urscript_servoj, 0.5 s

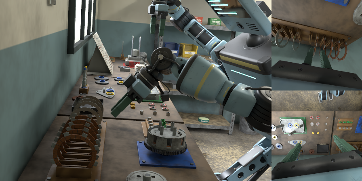R joints 169 49 -97 92 -58 115 -131, 458 -295 361, 0 0 -100, 0 100 0, 110. L joints 116 32 -66 81 57 -74 32, 736 186 147, 62 -14 -77, 23 97 1, 24. Torso joints 281. Base. Camera 946 1064 434, -28 -93 -24, -96 27 8
servoj([2.9569, 0.8484, -1.6868, 1.6001, -1.0157, 2.0109, -2.2931]) # right
rq_move(0) # right
servoj([2.0169, 0.5557, -1.1487, 1.4123, 1.0033, -1.2914, 0.5619]) # left
rq_move(200) # left
set_torso([0.281])
set_base([0.000, 0.000, 0.0000])

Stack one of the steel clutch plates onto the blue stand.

servoj([2.9560, 0.8485, -1.6873, 1.6015, -1.0163, 2.0099, -2.2926]) # right
servoj([2.0785, 0.6460, -1.1298, 1.5805, 1.2863, -1.6836, 0.6174]) # left
set_base([0.000, 0.000, 0.0003])
